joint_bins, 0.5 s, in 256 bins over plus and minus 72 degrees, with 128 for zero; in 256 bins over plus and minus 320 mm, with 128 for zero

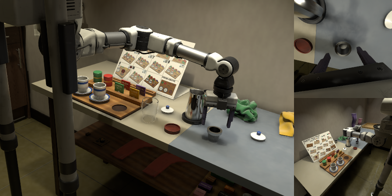R joints 0 86 95 90 94 85 -120, 634 -390 78, 0 0 -100, 50 -86 0, 84. Torso joints 683. Base. Camera -326 -719 611, 75 51 -42, 59 -80 7

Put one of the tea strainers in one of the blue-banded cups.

129 124 132 126 131 124 129 195 128 128 128 128
